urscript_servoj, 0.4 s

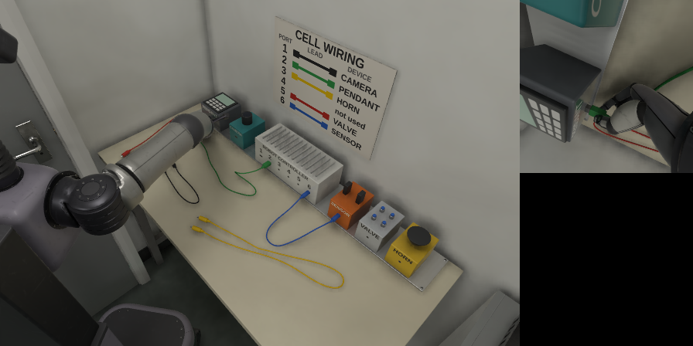R joints 92 24 35 55 30 -6 98, 727 -164 45, 93 36 -7, -8 2 -100, 1, tips 13 29 103, 14 48 105, 6 38 53, -8 37 46. Torso joints 769. Base. Camera -322 -556 905, 68 11 -72, 16 -99 -1
servoj([1.6077, 0.4174, 0.6165, 0.9626, 0.5262, -0.1008, 1.7080])
rq_move(252)
set_thumb([0.013, 0.029, 0.103])
set_index([0.014, 0.048, 0.105])
set_middle([0.006, 0.038, 0.053])
set_ring([-0.008, 0.037, 0.046])
set_torso([0.769])
set_base([0.000, 0.000, 0.0000])

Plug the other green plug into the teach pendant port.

servoj([1.6055, 0.4100, 0.6028, 0.9381, 0.5307, -0.1177, 1.7175])
rq_move(255)
set_thumb([0.017, 0.050, 0.095])
set_index([0.017, 0.027, 0.095])
set_base([0.000, 0.000, 0.0003])
